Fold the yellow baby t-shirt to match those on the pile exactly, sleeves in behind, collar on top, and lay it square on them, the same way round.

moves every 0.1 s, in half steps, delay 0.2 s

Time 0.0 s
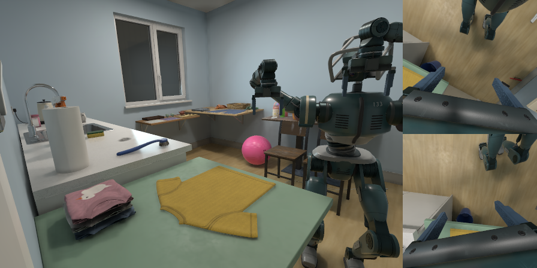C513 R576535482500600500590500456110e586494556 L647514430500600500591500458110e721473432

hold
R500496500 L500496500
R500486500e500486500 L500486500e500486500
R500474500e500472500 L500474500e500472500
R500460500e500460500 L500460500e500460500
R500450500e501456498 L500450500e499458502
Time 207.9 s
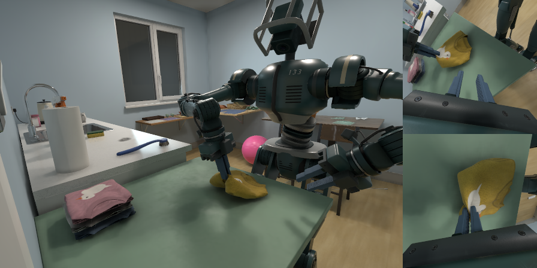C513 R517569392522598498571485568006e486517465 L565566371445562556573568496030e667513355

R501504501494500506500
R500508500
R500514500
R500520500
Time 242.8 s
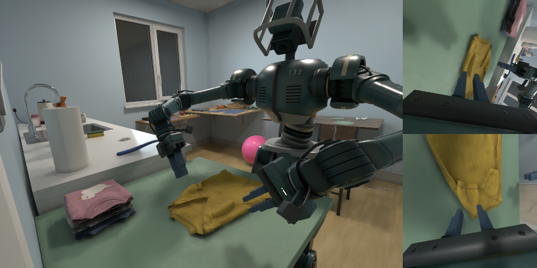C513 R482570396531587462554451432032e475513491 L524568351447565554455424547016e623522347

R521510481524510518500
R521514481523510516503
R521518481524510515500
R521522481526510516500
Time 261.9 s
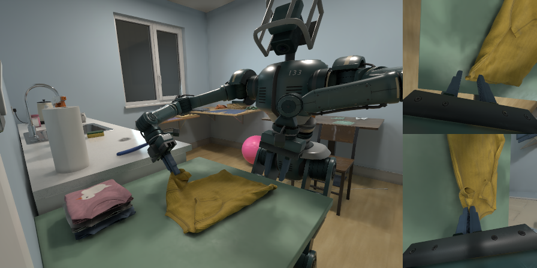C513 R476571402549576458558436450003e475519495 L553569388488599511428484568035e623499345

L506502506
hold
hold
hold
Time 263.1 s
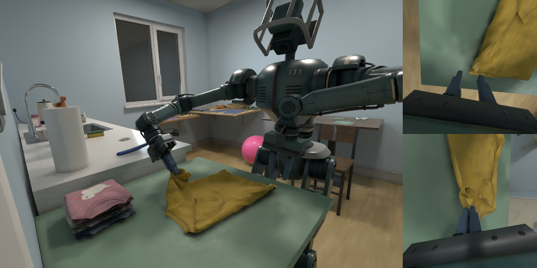C513 R476570401548577457558436450003e475518495 L556570391491599510431486572035e622499345

R507492493507512507500
R508488491509516508500 L499500501
R511486488512520508500
R514488486513520510500
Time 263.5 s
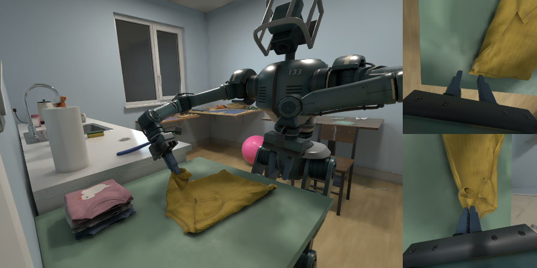C513 R477569400544579458557439444003e475517495 L556570391491599510431486571035e622499345

R515490484514522511500
R515492484514522511500
R514494486514524511500
R515498484513524510500
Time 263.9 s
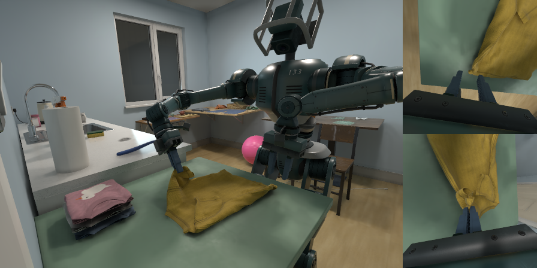C513 R479567397532586460551449431003e474512494 L556570391491599510431486571035e622499345

R518500484514524508500
R518502484514524505500e505474469
R517502483513524504500e506478467
R517504483513524504500
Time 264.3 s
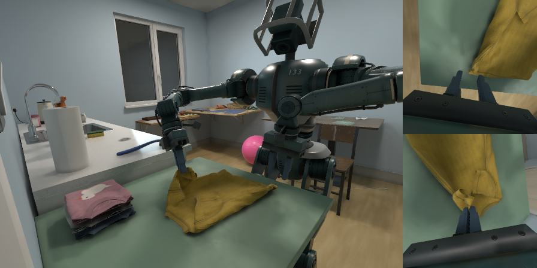C513 R483566394519591464542459419003e475508489 L556570391491599510431486572035e622499345

R518506481514524505500
R519504480514526505500
R521506481514526505500
R521506481513524504500
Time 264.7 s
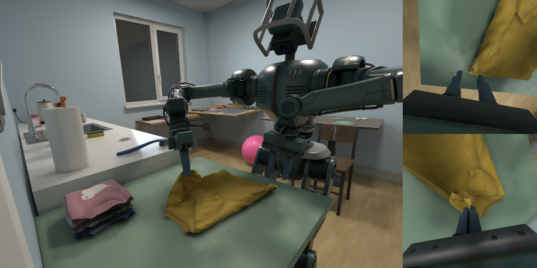C513 R486567390510595471528469409003e476504481 L556570391491599510431486572035e622499345

R522506480511524503500
R522508480513526501500
R522512477513526501500
R522518477510526501500
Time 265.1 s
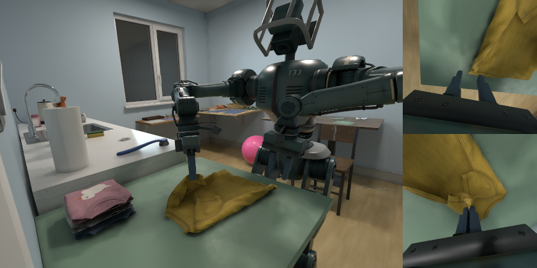C513 R491568386503598479512478403003e480502472 L556570391491599510431486571035e622499345

R525524477508528500500
R525526480508526500500
R524528481508524500500
R519528483506520500500
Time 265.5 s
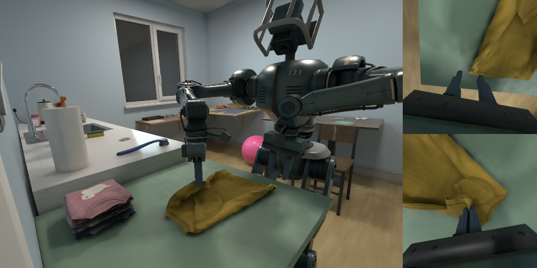C513 R495571381499599486492486401003e485503463 L556570391491599510431486571035e622499345

R515530484501516499500e518510481
R511528488500514500500
R508520494500510500500
R507514496
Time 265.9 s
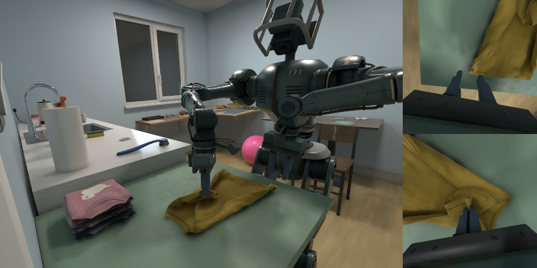C513 R500577378498600491478490403003e490506456 L556570391491599510431486572035e622499345

R503506497499502501500
hold
hold
hold
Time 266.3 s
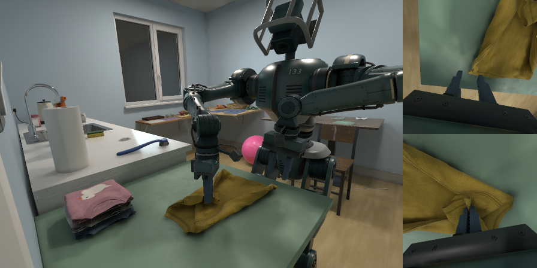C513 R501581377497600491473490404003e492508454 L556570391491599510431486572035e622499345

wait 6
R497496500500502500500
R496492499500504500500
R493488499499508499500
R493490499499512499500
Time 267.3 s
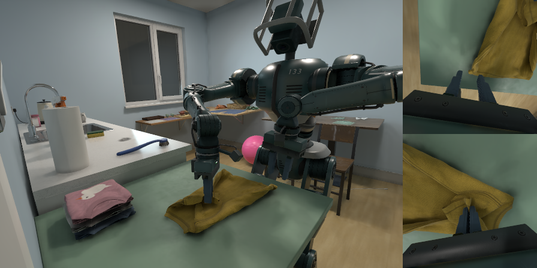C513 R501580377497599490472490404003e492507454 L556570391491599510431486571035e622499345

R490494499500514500500
R490498499500512500500
R491504497500512500500
R491512497500512500500
